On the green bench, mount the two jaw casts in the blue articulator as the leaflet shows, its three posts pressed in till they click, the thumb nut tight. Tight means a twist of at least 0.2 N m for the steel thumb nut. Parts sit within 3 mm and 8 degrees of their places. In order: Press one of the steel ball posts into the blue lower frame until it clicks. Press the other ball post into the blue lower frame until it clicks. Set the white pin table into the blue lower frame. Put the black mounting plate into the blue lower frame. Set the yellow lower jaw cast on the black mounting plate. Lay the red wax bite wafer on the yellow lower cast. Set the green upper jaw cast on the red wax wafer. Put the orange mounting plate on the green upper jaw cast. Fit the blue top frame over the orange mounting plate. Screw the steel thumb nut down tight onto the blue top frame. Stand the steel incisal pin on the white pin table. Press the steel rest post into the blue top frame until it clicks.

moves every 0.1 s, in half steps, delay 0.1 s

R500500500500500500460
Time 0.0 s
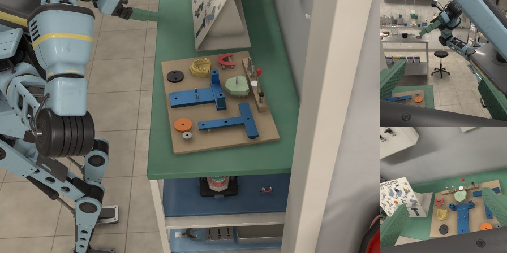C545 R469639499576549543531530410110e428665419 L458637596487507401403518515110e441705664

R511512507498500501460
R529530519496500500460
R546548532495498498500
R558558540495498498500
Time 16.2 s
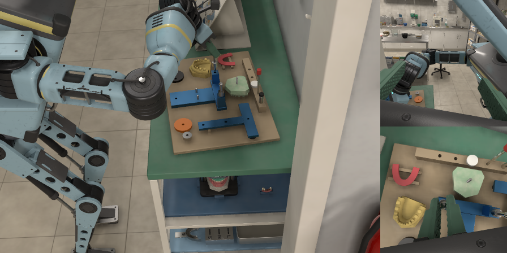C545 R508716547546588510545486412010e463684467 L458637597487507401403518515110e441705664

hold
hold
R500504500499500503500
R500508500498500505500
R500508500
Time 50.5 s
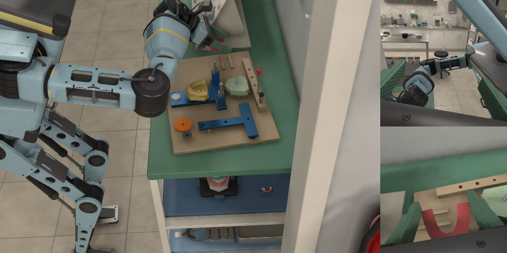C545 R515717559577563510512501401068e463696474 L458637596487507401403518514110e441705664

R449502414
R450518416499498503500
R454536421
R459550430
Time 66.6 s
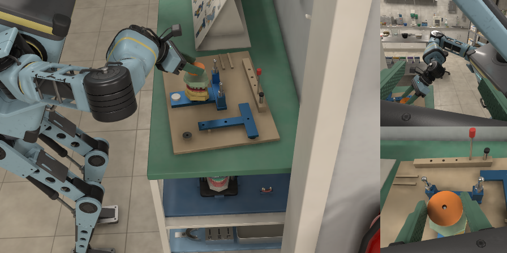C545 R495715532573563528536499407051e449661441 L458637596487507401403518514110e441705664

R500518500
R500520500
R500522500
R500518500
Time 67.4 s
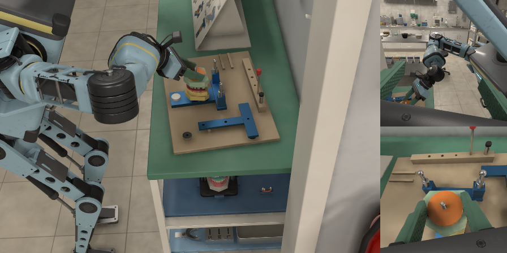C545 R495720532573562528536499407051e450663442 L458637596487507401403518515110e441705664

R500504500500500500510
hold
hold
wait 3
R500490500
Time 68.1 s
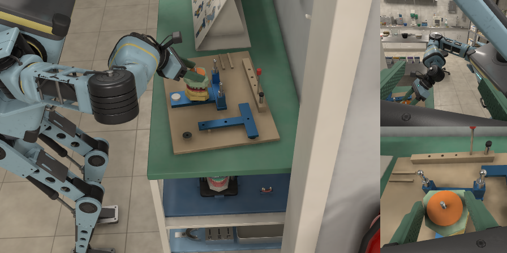C545 R495720532573562528537499407061e450663442 L458637596487507401403518515110e441705664

R503476497
R519462478500506500500
R537460456500512500500
R554468439501516497500
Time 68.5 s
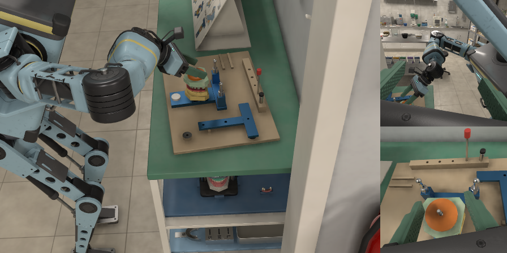C545 R500712526575562524531500405061e447660439 L458637597487507401403518514110e441705664

R565484427501518497485
R569504423501518497500
R568520424501518497500
R558544432499516498500
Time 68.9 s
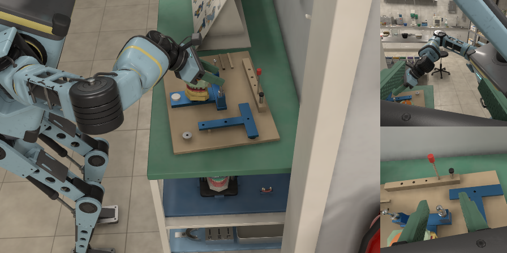C545 R515714509578561514518500402046e442662432 L458637596487507401403518514110e441705664

R549564441499514498500e498532490
R537580456499512498500
R524586472502508499500
R512578485
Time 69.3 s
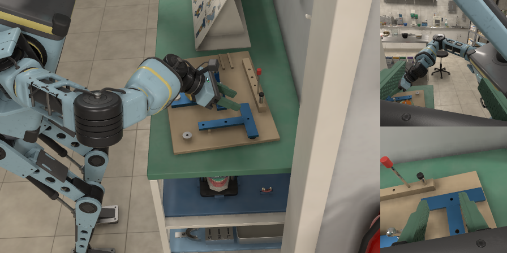C545 R522729501579560509511500401046e443671431 L458637596487507401403518514110e441705664

R504556494
R500530500
hold
hold
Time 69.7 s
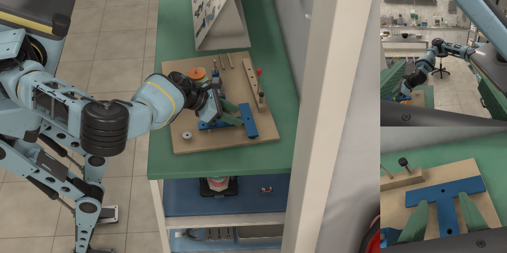C545 R522737501580560509511501401046e444676432 L458637596487507401403518514110e441705664

R500500500
hold
R500508500
R500514500
R500518500
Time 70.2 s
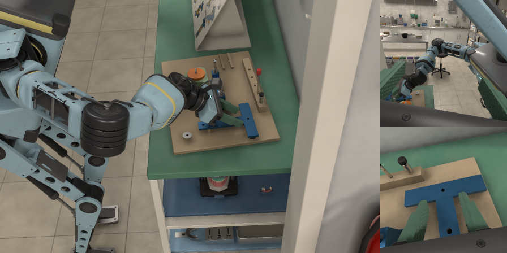C545 R522739500580560509511501401046e444677432 L458637596487507401403518514110e441705664

R502516499
R500510500
R500504500
R500502500
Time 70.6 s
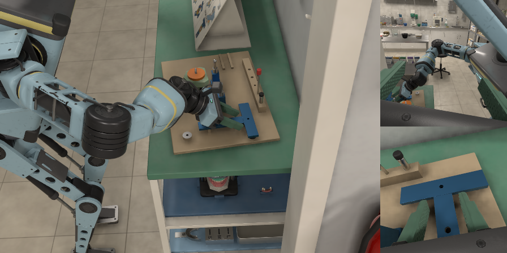C545 R522741500580560509511501401046e445678432 L458637596487507401403518515110e441705664

R500502500500500500460
R500500500500500500460
R499500498500500500460
R500500500500500500472
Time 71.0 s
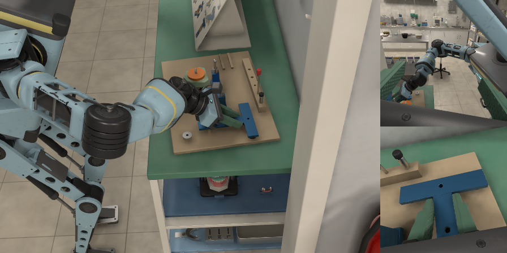C545 R522741500579560509511500401028e445678432 L458637596487507401403518515110e441705664

hold
hold
R500488500
R500472500
R498450505499500498500
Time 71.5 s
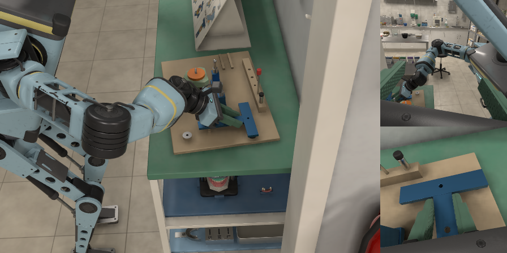C545 R522737500579560509511500401028e444677432 L458637596487507401403518515110e441705664

R493432511e495458498
R487422522e501448508
R478422538e504452511
R469434550
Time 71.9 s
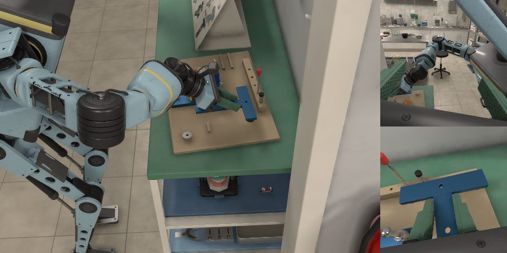C545 R518721507580560509511500401028e444668433 L458637596487507401403518515110e441705664

R466438557
R461454566
R456464572500502500500
R455476574
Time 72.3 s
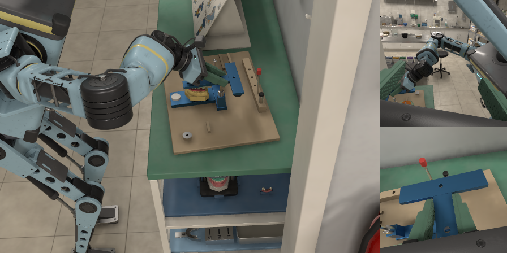C545 R509712521580560508510500401028e449661441 L458637596487507401403518515110e441705664

R458488571e532480563
R467504555
R477512536
R489510517
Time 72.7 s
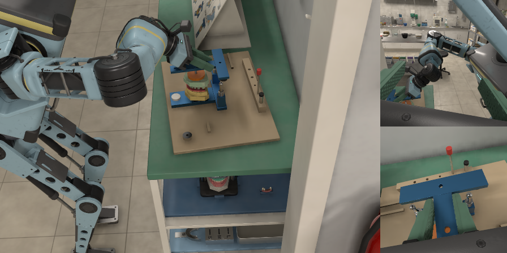C545 R503713531580560508510500400028e455659452 L458637597487507401403518515110e441705664

R496504506
hold
R500500500
hold
R500504500499500503500
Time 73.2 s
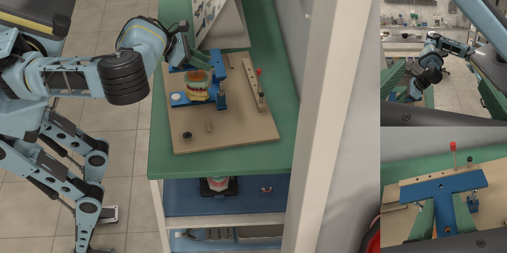C545 R503713532580560508510500401028e455660452 L458637596487507401403518515110e441705664

R499506503500500504500
R499508503
R498508501
R500508500
